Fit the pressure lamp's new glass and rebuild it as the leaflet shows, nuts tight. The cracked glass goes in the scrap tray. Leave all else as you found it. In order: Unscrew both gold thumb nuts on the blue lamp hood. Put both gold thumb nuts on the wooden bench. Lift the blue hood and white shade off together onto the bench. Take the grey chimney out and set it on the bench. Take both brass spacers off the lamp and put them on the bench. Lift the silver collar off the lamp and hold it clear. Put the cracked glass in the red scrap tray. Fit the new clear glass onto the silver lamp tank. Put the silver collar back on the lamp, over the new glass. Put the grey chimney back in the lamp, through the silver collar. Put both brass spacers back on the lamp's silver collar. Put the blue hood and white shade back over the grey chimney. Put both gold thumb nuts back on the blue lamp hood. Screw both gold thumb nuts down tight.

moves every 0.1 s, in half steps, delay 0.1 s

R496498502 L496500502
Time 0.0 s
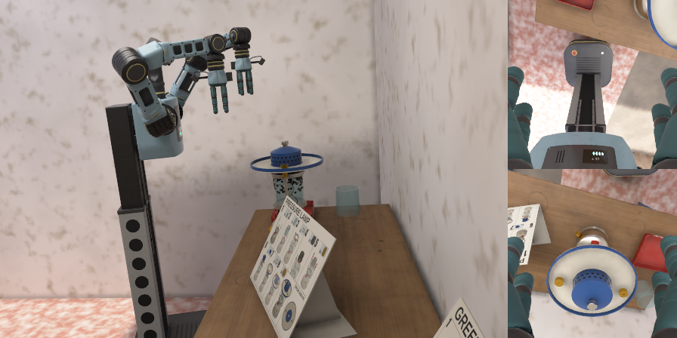C512 R465527655500600500492500600112t519434631i519566631m481566631r481434631e400484617 L488517721500600500508500400112t519566631i519434631m481434631r481566631e437479776

B503498499
B510491496
B519482492
B528473487
B537466484
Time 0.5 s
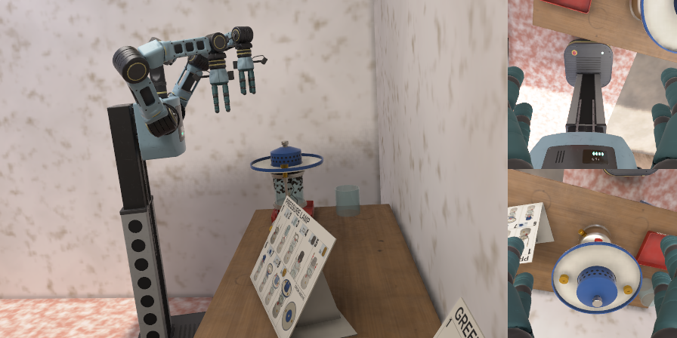C512 R470526649500600500494500600112t519434631i519566631m481566631r481434631e406484611 L494517714500600500506500400112t519566631i519434631m481434631r481566631e446479769

L509502491 B543460481
R505502495 B547457480
B548455479
B548455479
B545457480
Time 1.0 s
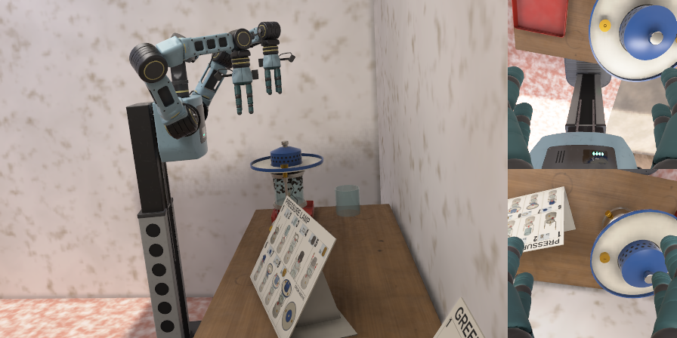C512 R492527621500600500501500600112t519434631i519566631m481566631r481434631e423484589 L521518685499600500499500400112t519566631i519434631m481434631r481566631e475479744

B541462482
B534468485
B527476488
B517484492
B508493497
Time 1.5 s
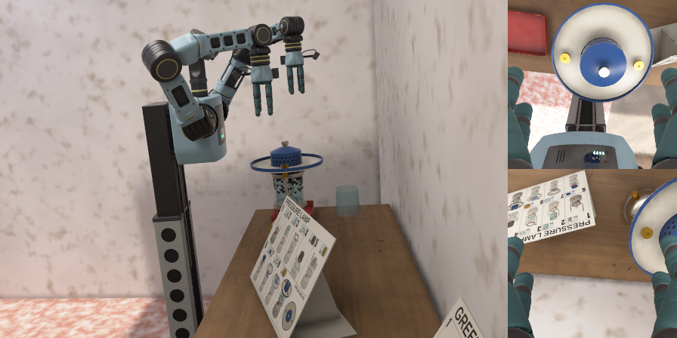C512 R504527601500600500506500600112t519434631i519566631m481566631r481434631e433484574 L536518663499600500494500400112t519566631i519434631m481434631r481566631e493478727

hold
hold
hold
hold
hold
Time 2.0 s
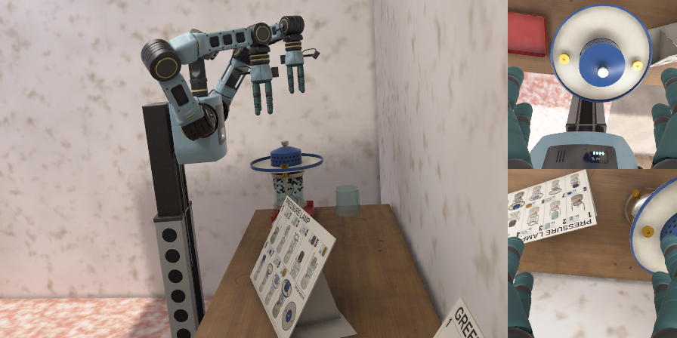C512 R503527602500600500506500600112t519434631i519566631m481566631r481434631e434484573 L535517664500600500494500400112t519566631i519434631m481434631r481566631e494479725

hold
hold
hold
R495498505
hold
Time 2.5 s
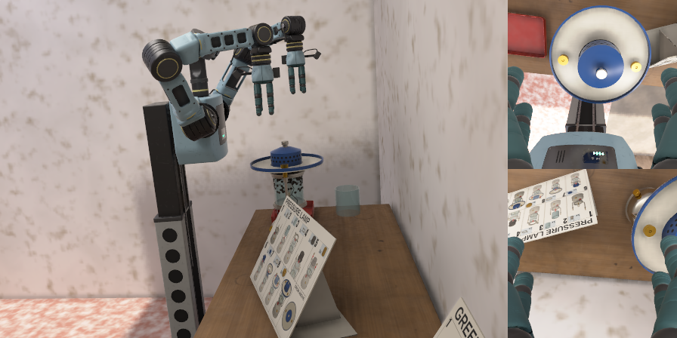C512 R504527602500600500506500600112t519434631i519566631m481566631r481434631e434484573 L536517664500600500494500400112t519566631i519434631m481434631r481566631e493478726

hold
hold
R496498499502502500500
R492498494503506497500
R490498484509510494500
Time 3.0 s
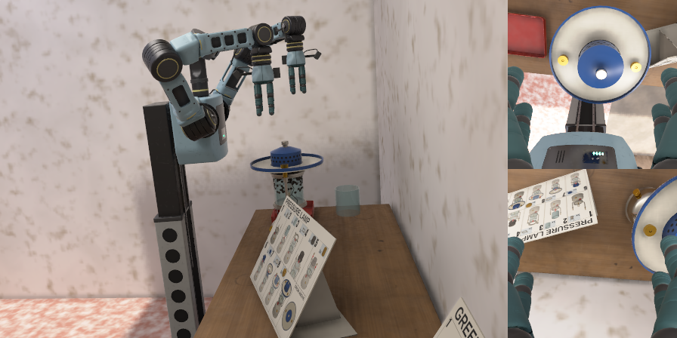C512 R503527601501600502508498600112t519434631i519566631m481566631r481434631e433485572 L536517664500600500494500400112t519566631i519434631m481434631r481566631e494479726

R489500472514516490500
R487502462520520489500
R485508456526524489500e466568455
R486516458531524490500e469584448
R489526466535524491500e479600441
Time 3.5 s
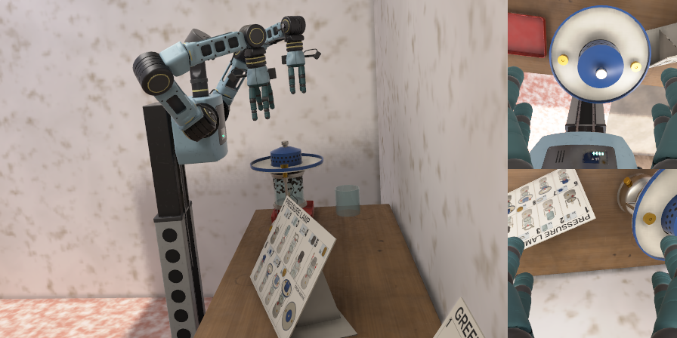C512 R502528594509598516520482596112t519434631i519566631m481566631r481434631e426496565 L536517664500600500494500400112t519566631i519434631m481434631r481566631e494479726

R497534478537520493500e492610442
R505540497538512495500e508618442
R516544517536504497500e534618446
R526544537531496501500e558612451
R531540558523490503500e583598459
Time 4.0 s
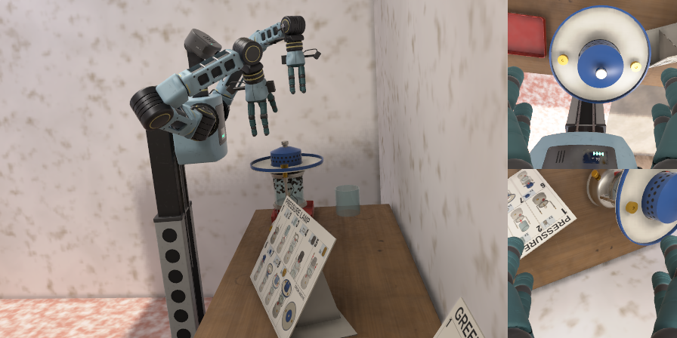C512 R503536593515590541527456586112t519434631i519566631m481566631r481434631e429520553 L536517664500600500494500400112t519566631i519434631m481434631r481566631e494479726

R533532576516482504500e599576467
R532524587505478505500e610550479
R529518592495476505500e617526490
R522516589484478504500e611502499 Le501500496
R516512583478480501500e599482509
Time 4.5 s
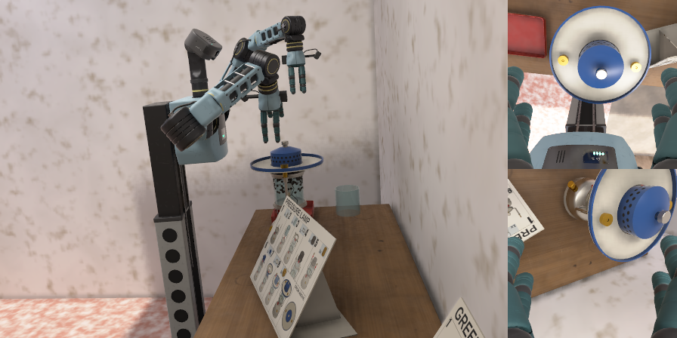C512 R510542610505589546516454587112t519434631i519566631m481566631r481434631e451531549 L536517664500600500494500400112t519566631i519434631m481434631r481566631e493478726

R509510572471484501500e588462515
R506508558469486499500e573450519
R503506545468490497500e557446521
R502504533472494497500e540450519
R501504520476498496500e527456518
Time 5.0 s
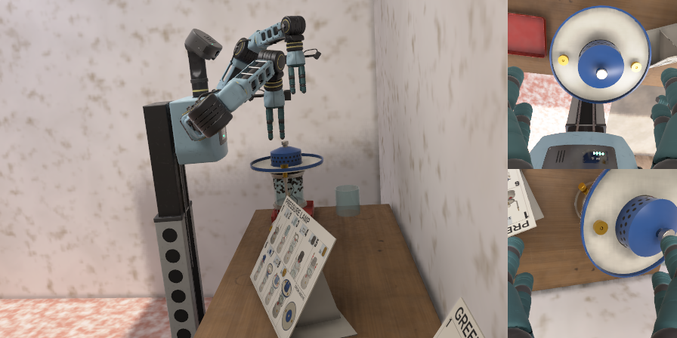C512 R512544621501597524507476597112t519434631i519566631m481566631r481434631e466521553 L536517664500600500494500400112t519566631i519434631m481434631r481566631e493478726

R499504515483500496500
R500502508489500497500
hold
R499498502
hold
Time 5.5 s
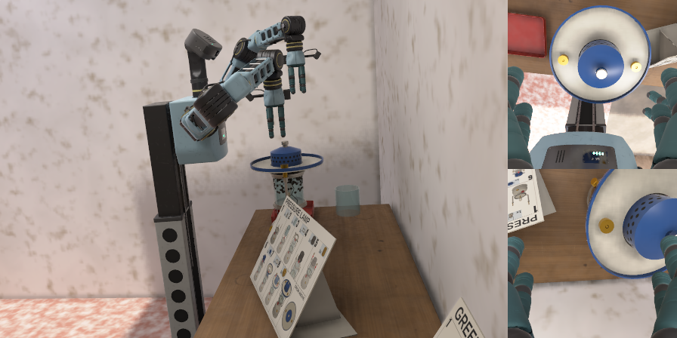C512 R513545622503598518507482598112t519434631i519566631m481566631r481434631e469517554 L536517664500600500494500400112t519566631i519434631m481434631r481566631e493478726

hold
hold
hold
R495498505
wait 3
R500502508t500502500i500498500m500498500r500502500 L491516515500534498500t500498500i500502500m500502500r500497500
R501506512t500512500i500488500m500488500r500512500 L485534524501570494500t500488500i500512500m500512500r500488500
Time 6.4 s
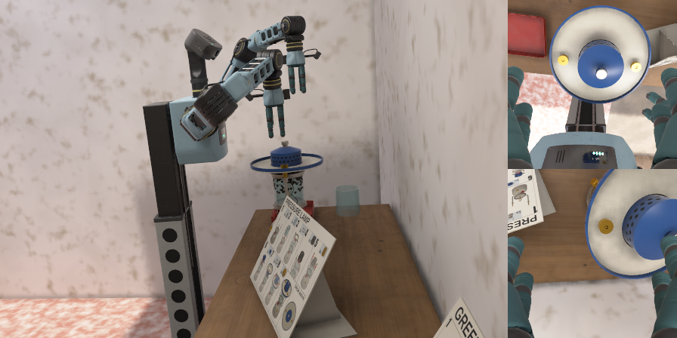C512 R512545622503598518507482598112t519434631i519566631m481566631r481434631e469517555 L536517664500600500494500400112t519566631i519434631m481434631r481566631e493478726

R502510516 L481548533502598491500t500488500i500512500m500512500r500488500
R502512518t500511500i500489500m500489500r500511500 L480550538502608491500t500489500i500511500m500511500r500489500e514508567
R502512518t500511499i500490499m500490499r500510499 L480550538502610491500t500489500i500511500m500511500r500489500e516512566
R504512516t500511500i500489500m500489500r500511500 L480552536501610494500t500489500i500511500m500511500r500489500e518518566
R504512516t500511500i500489500m500489500r500511500 L480552536501608494500t500489500i500511500m500511500r500489500
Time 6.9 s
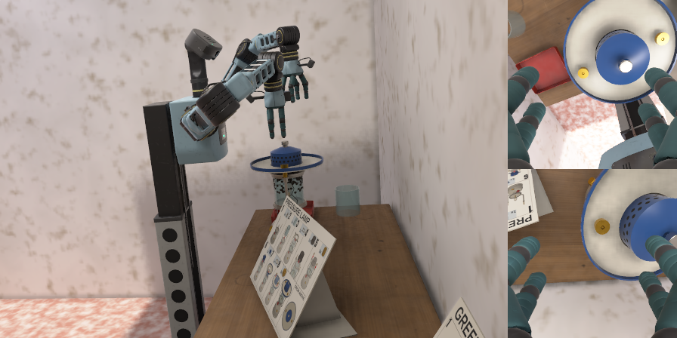C512 R513547625503598518507482598081t519452631i519550631m481550631r481450631e471517555 L533527670506600500431504427082t519548631i519450632m481450632r481550631e496480740

R504512516t500512500i500488500m500488500r500512500 L480552536501608494500t500489500i500511500m500511500r500489500
R504512516t500512500i500489500m500489500r500511500 L480552538498608492500t500489500i500511500m500511500r500489500
R504512516t500512500i500489500m500489500r500511500 L480552538496610493500t500488500i500511500m500511500r500489500e524542570
R504512517t500512500i500488500m500488500r500512500 L480552538495610495500t500488500i500511500m500512500r500488500e521546569
R502512516t500512500i500488500m500488500r500512500 L482552537493610498500t500487500i500512500m500512500r500488500e521552567
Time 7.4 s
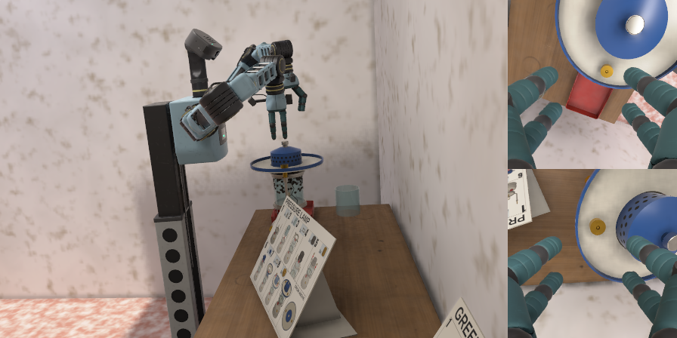C512 R515550628503598518507482598047t519470631i519533631m481533631r481467631e473516556 L529538677508599493400508497048t519530632i519466632m481466632r481533632e501487755

R502512516t500511500i500487500m500487500r500513500 L482552537493608498500t500489500i500513500m500513500r500487500e522558563
R504514516t500506500i500489500m500489500r500508500 L484554535493606498500t500494499i500512499m500511499r500492499e521560559
R503518514t500503500i500494500m500494500r500506500 L483554533493598498500t500497499i500507499m500507499r500494499e518558549
R501522512t500504499i500495499m500495499r500505499 L484554529495586497500t500496499i500505499m500505499r500495499e514554542
R500530510t500501500i500498500m500498500r500503500 L487554522495568497500t500490497i500513495m500513495r500486495e512546530
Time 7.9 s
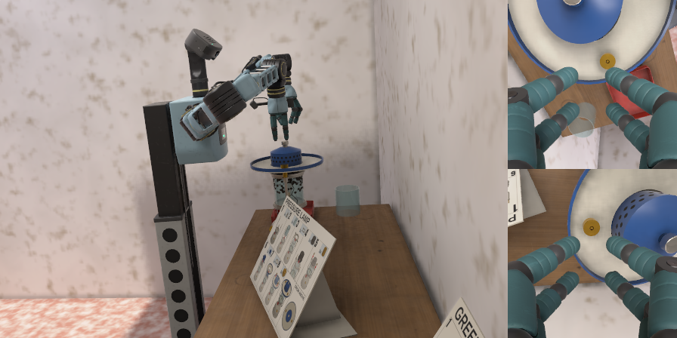C512 R516553631503598518507482598020t519483631i519519631m481519631r481480631e475516557 L526550684501599484426512566020t519518631i519481631m481481631r481520631e505499767

R500536508 L490556517498552499500t500497499i500506498m500506498r500495498
R499544504 L492556510498534499500t500503501i500498501m500498501r500501501
R499546502 L495554505
R498536500 L497538503r500504502
L497522503500502500500
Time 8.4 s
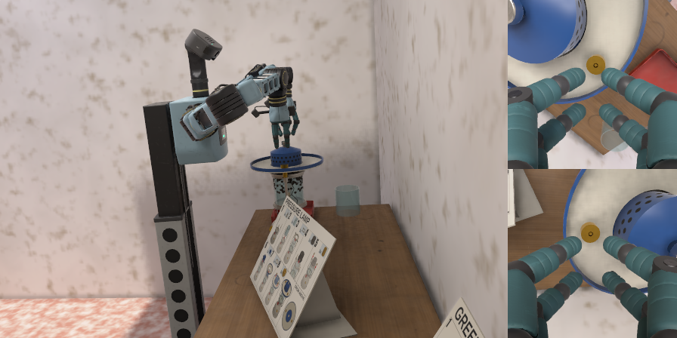C512 R516561632503598518507482598017t519483631i519517631m481517631r481483631e476519557 L525561686497598482449514585016t519516631i519484630m481484630r481516630e507506770

hold
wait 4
L498498500
R498500500
hold
L497498503
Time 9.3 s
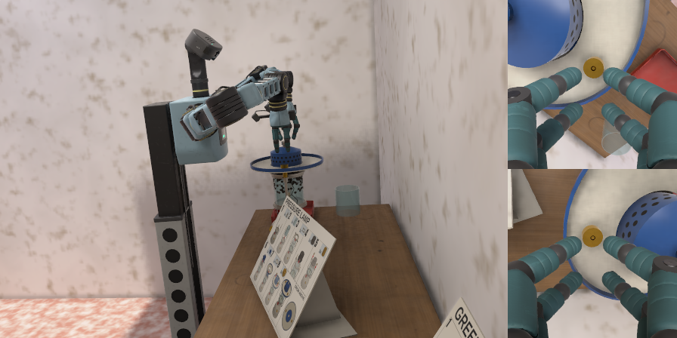C512 R516563632503598518507482598017t519483631i519517631m481517631r481483631e476520557 L524563686497598482449514585017t519517631i519483631m481483631r481517631e507506770

hold
R498498500
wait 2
R497520505 L497520497500508498500
R498542509500498500500 L497542495500516498500
R499558513e511510503 L496560491501520496500e518518489
R501562512500496500500e513510503 L496564491499520496500e517518486
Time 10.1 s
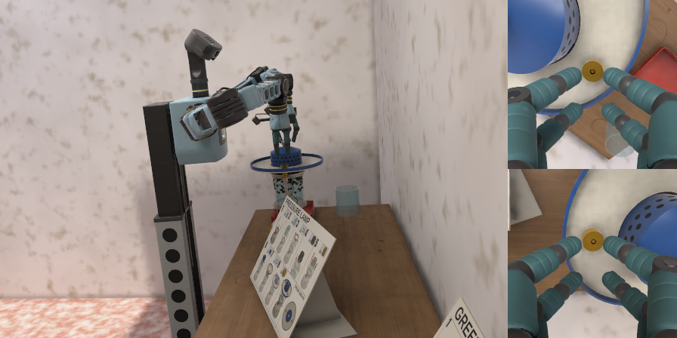C512 R516568633502598518506482598017t519483631i519517631m481517631r481483631e477521557 L524568686497598482455515588017t519517631i519483631m481483631r481517631e508508770

R499558513e514510505 L496562491499514496500
R499554511t500505500i500494500m500494500r500506500e514514505 L496554491500508498500t500496500i500504500m500504500r500496500
R496540509e509510502 L494540493
R497524505t500506500i500494500m500494500r500506500 L497524497t500495500i500505500m500505500r500495500
R497510503t500506500i500494500m500494500r500506500 L496512501t500495500i500505500m500505500r500495500
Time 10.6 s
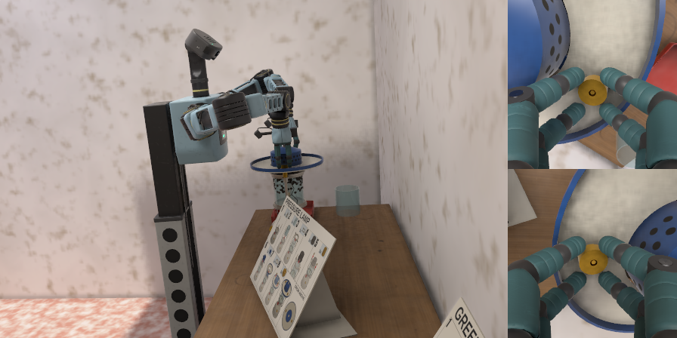C512 R517579634502598518505482598007t519488631i519512632m481512632r481488632e479523557 L524579684497598483461515591010t519513631i519487631m481487631r481513631e511511767

Rt500505500i500494500m500494500r500506500 Lt500495500i500505500m500505500r500496500
Rt500506500i500494500m500499500r500506500 Lt500495500i500505500m500505500r500495500
Rt500503499i500495498m500494498r500505498 Lt500495500i500499500m500505500r500495500
Rt500507497i500490495m500488495r500510495 Lt500496500i500499500m500505500r500495500
Rt500507497i500489495m500487495r500510495 Lt500498499i500503499m500502499r500498499
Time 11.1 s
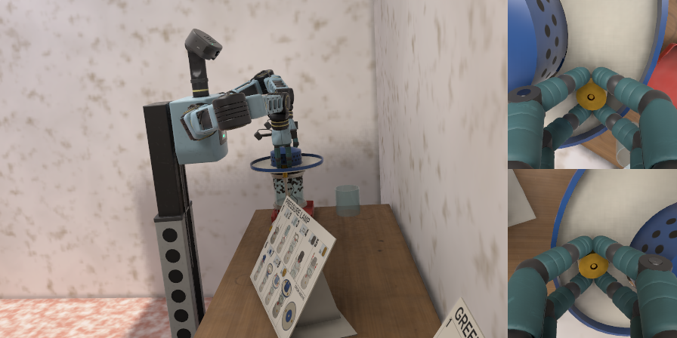C512 R517579635502598518505482598000t519494631i519507631m481508632r481494631e479523557 L524579684497598482461515591001t519506631i519489631m481492632r481508631e511511768

R498498500499474496500 L498498500501474504500t500495498i500510497m500507497r500493497
R498498500499430486500t500505498i500492497m500491497r500508497 L498498499501430512500t500494497i500512496m500509496r500491496
R496498501497386478500t500504498i500493497m500493497r500506498 L498498500503386520500t500496498i500508497m500506497r500494497e494480493
R496498501496362474500i500492496m500492496r500507497 L498498500502362526500m500506497
R496498501495352472500t499505498i500491496m500491496r500508497e505504503 L498498500503352528500t500496498i500507497m500507497r500494497
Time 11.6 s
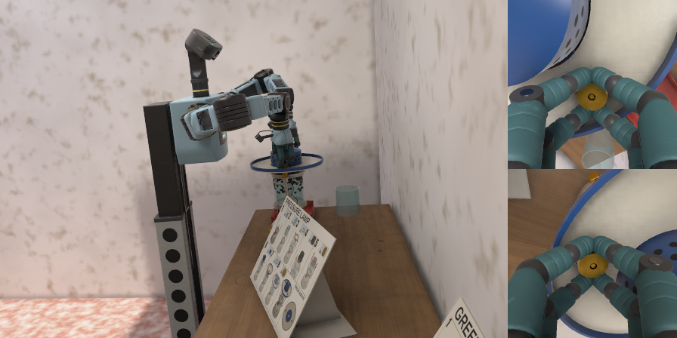C512 R517579635502598518455485588000t519495631i519507631m481506632r481493631e479524557 L524579684497598482420509560000t519506631i519493631m481494631r481506631e510509767

R498498500497350472500i500490496r500509496 L498498500503350528500t500495498i500508497m500508497r500493497
R496498501497350472500m500491496 L496498501505350528500r500492497e491468488
R498498500497350472500 L496498501505350528500
R498498500497350472500 L498498500504350526500e486464485
R498498500497348472500e500502498 L498498500504348526500
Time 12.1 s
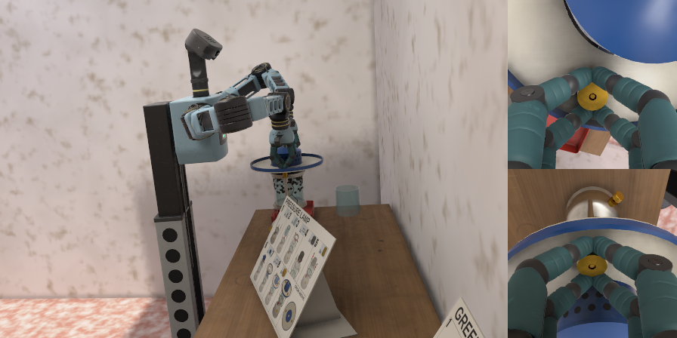C512 R517579635502598518400504491000t519494631i519506631m481506631r481494631e480525557 L524579684497598482415488449000t519506631i519493631m481494631r481506631e508503765

R496500501497350472500 L498498500504348526500
R498500500497350472500 L498498500503350528500e485462481
R498500500497350472500 L498498500503350528500
R498498500497350472500t500506497 L498498500505350528500t499495498
R496498501497350472500 L496498501505350528500e478458470
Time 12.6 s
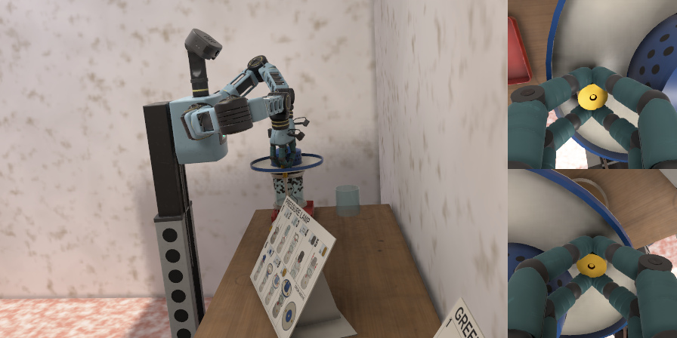C512 R517579635502598518453517413000t519494631i519506632m481506631r481494631e480526557 L524579684497598482497482402000t519506631i519493631m481494631r481506631e505495761

R496500501497350472500 L498498500505350528500
R498500500497348472500e500504498 L498498500505350528500i500508497
R498500500497348472500 L496498501505350528500
R498498500497350472500 L496500501505350528500e480468470
R496498501497350472500 L496500501505350528500e489482480
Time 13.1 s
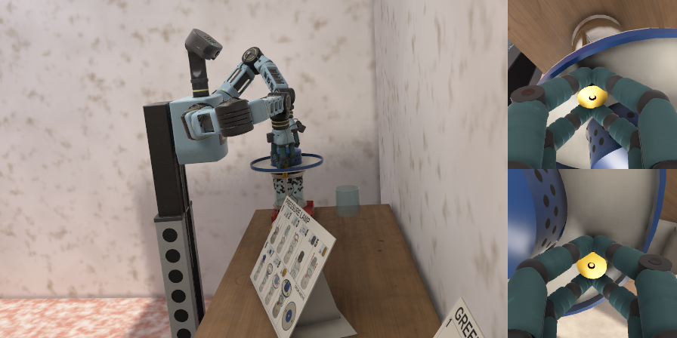C512 R517579635502598518557514419000t519495631i519507632m481505631r481494631e480528557 L524579684497598482587494452000t519506631i519494631m481494631r481506631e500486754

R498498500497350472500 L498500500505350528500e496494491
R496498501497348472500 L498500500505350528500e499498496
R496498501497350472500 L498500500504350526500e501500498
R496498501497350472500 L498500500502350526500e501498498
R498498500497350472500 L498500500502350526500e502502501
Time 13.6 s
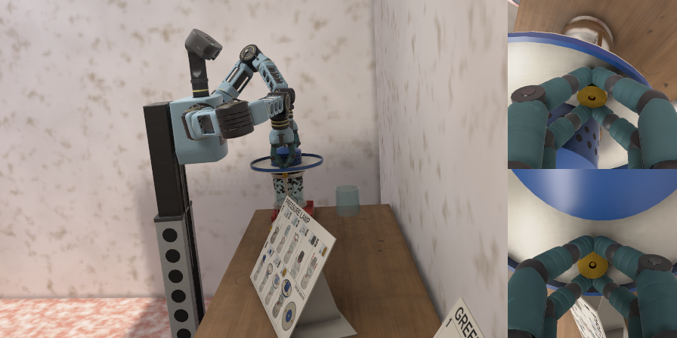C512 R517579635502598518599495512000t519495631i519507632m481506631r481494631e480529557 L524579684497598483584512554000t519506631i519494631m481494631r481506631e499484753

R498500500497350472500 L498500500503350528500e499496496
R498498500497374478500t499504498i500491495m500493496r500507496 L498498500502374524500t500496498i500507497m500507497r500494497
R498498500499420486500t499499499i500498497m500499498r500501498 L498498500502420516500t500501499i500501498m500501498r500500499
R496494501500490498500t499493500i500505499m500506499r500494500 L498494500500490502500t500507500i500494500m500494500r500507500
R496490501502560510500t500491501i500507500m500508500r500492500 L496490501499560488500t500508500i500492500m500492500r500509500
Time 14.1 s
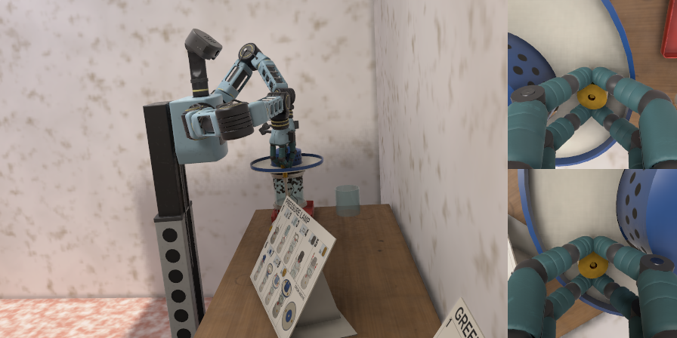C512 R517579635502598518563485576000t519493630i519508631m481507631r481492630e480529557 L524579684497598482523518596000t519508631i519492631m481492631r481507630e497483751

R498486500503612520500t500492501i500507501m500508501e498486500 L497488503497612480500t500507501i500492501r500509501
R499486502504638526500i500506500m500506500 L497488505496640474500t500505500i500495500r500506501
R499490502503648528500t500499500i500503500m500502500 L499492504495648472500t500501500i500498500r500502500
R499494502503650528500i500501500 L500494502495650472500
R498498500503650528500i500499500 L498498500495650472500r500499500
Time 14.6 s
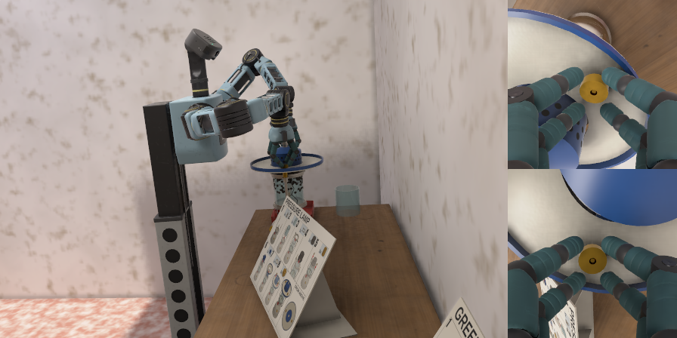C512 R516577635502598518600498496014t519485631i519516631m481515631r481486631e480528557 L524577684497598482592510539014t519515631i519485631m481485631r481515631e502491760

R498500500505650528500e498492500 L498498500495650472500i500501500
R498500500505650528500 L498500500495650472500
R496498501502650526500 L498500500495650472500
R497498503503650528500 L499500502495648472500e518538514
R499498502502650526500 L499500502495648472500
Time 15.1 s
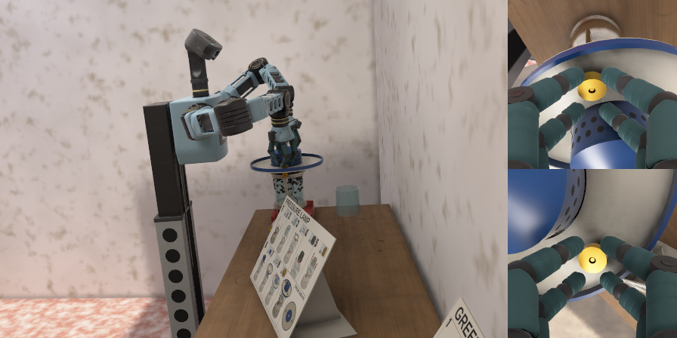C512 R516576635502598518543515411013t519485631i519515631m481515631r481486631e480526557 L524577684497598482578491437013t519515631i519486631m481485631r481515631e507500764

R499500502503650528500 L499500502495650472500
R498500500503650528500e498490500 L496500501495650472500e513532509
R496500501503650528500 L498500500495650472500
R498498500502652526500 L498498500495650472500
R496498501502652526500 L498498500495650472500e510528508
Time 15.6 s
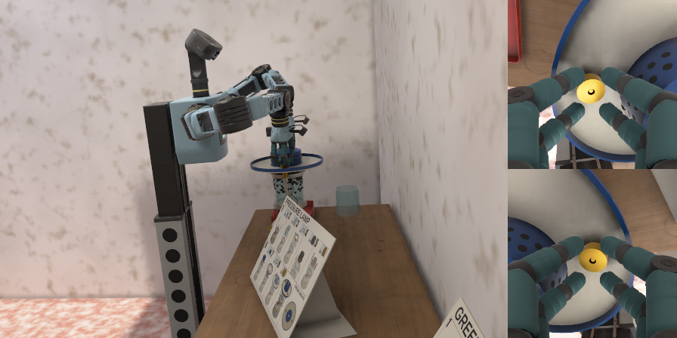C512 R516577635502598518439516422013t519485631i519515631m481515631r481486631e479525557 L524577684497598482480482404013t519515631i519486631m481485631r481514631e510507767

R499498502503650528500 L499500502495650472500
R499498502505650528500 L499500502495650472500
R498500500505650528500e500490502 L497500503495650472500e506524507
R498500500503650528500 L498500500495650472500
R496500501503650528500 L496500501495650472500
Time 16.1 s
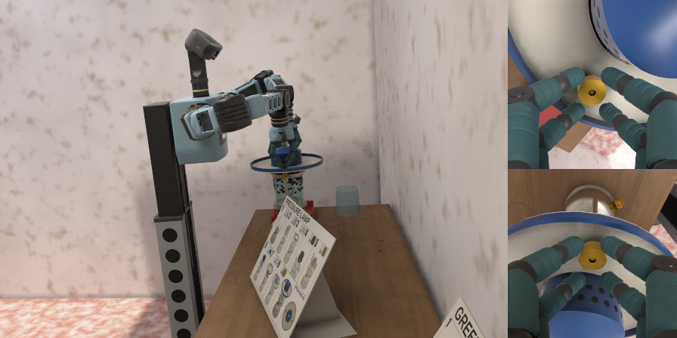C512 R517577635503598518402499518013t519485631i519515631m481515631r481486631e479524557 L524577684497598483404493474013t519515631i519486631m481485631r481514631e511512768

R496500501503650528500 L498502500495650472500
R498504500503650528500e500492502 L499504502495650472500e507524502
R499508502503650528500t500505500i500495500m500496500r500504500 L498508500495650472500t500495500i500505500m500505500r500495500
R499512502505650528500 L498512500495650472500
R498512500503624522500t500505500i500495500m500495500r500504500 L496512501497624478500t500495500i500505500m500505500r500495500
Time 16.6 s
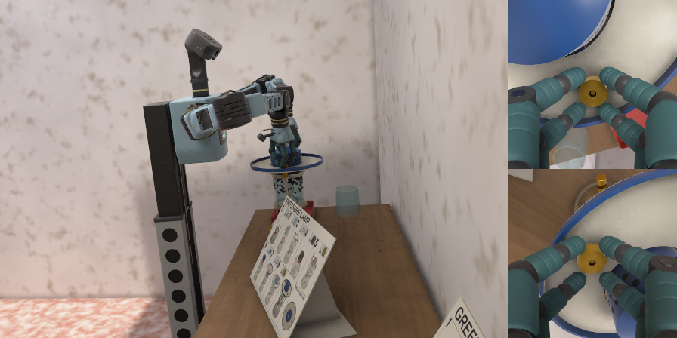C512 R516578635502598518471484594006t519489631i519511631m481512631r481488631e479522558 L524578684497598482432511572006t519511631i519489631m481488631r481511631e513518769

R498508500501578514500t500505500i500495500m500495500r500504500 L499508502499578486500t500495500i500505500m500505500r500495500
R498502500501536506500t500505500i500495500m500495500r500504500 Lt500495500i500505500m500505500r500495500
Rt500504500i500495500m500498500r500504500 L498500500t500496500i500505500m500503500r500495500
Rt500500499m500501500r500504501 Lt500497499i500506498m500505498r500495498
R498500500500500500500t500503498i500496498m500496498r500502499 Lt500497498i500507497m500506497r500494497
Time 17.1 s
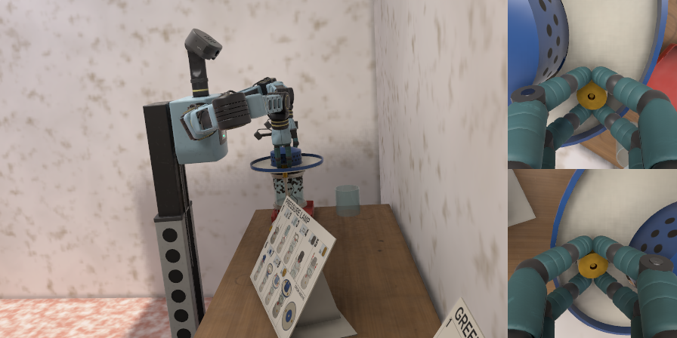C512 R516579635503598518506482598000t519493631i519507632m481510632r481492632e479523557 L524579684497598482461515591000t519506631i519492632m481493631r481507632e513520769

R498500500500492498500t500507497i500491495m500491496r500507496 L498500500500492502500e500492498
R498500500498452492500m500490496r500507496 L498500500502454508500t500496498i500508496m500507497r500493497e498486499
R498498500498406482500e500496502 L498498500502408516500
R498498500496370476500 L498498500504370524500t499495498r500493497
R496498501495356472500 L497498503504354526500i500508497m500508497r500492497
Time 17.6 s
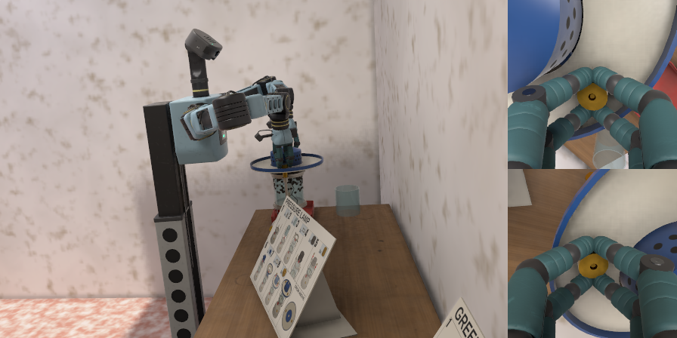C512 R517579635502598518464484592000t519495631i519507631m481506630r481493630e479522557 L524579684497598482427510568000t519506631i519494631m481493631r481506631e513517769

R496498501495350472500 L496498501505350528500t499494498i500509496m500509496e496480499
R496498501495350472500 L498498500502350526500r500492496
R496498501497350472500 L498498500502350526500
R496498501497350472500 L496498501502350526500e493478498
R498498499497350472500 L498498500503350528500
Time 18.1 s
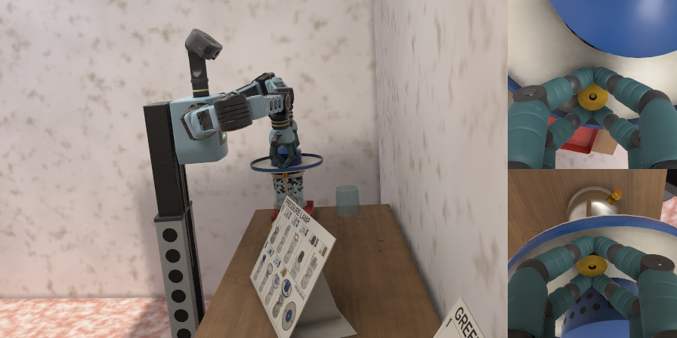C512 R516579635502598518401500512000t519495631i519507631m481505630r481493631e479524557 L524579684497598482406492468000t519506631i519494631m481493631r481506631e512514768

R498498500497348472500e500502498 L498498500503350528500
R498498500497348472500 L498498500505350528500e494476493
R498498500497350472500 L498498500505350528500
R498498500497350472500 L498498500505350528500e491468490
R498498500497350472500 L498498500505350528500
